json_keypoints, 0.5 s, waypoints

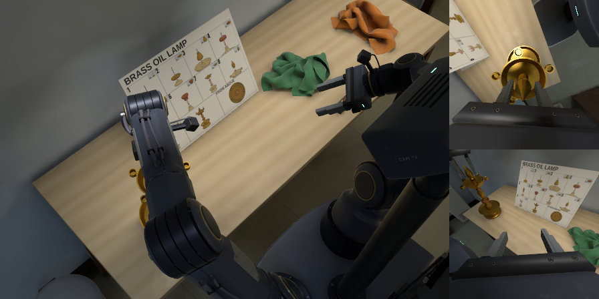R 313 -279 289, 65 50 -57, 61 -79 0, 71. L 448 151 281, 0 0 -100, -85 53 0, 44. Base. Camera -48 428 1199, 39 -39 -84, -70 -71 0
{"right": {"points": [234.5, -339.0, 357.9, 284.9, -243.1, 289.2, 340.1, -315.2, 289.0]}, "left": {"points": [447.5, 150.1, 400.9, 420.3, 167.5, 280.9, 474.8, 133.9, 280.8]}, "base": [0.0, 0.0, 0.000]}

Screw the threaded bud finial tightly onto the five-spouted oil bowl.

{"right": {"points": [234.6, -339.3, 357.9, 285.0, -243.4, 289.2, 340.2, -315.4, 289.0]}, "left": {"points": [447.5, 149.9, 400.7, 435.8, 148.9, 280.6, 459.7, 151.4, 280.7]}, "base": [0.2, 0.4, 0.000]}
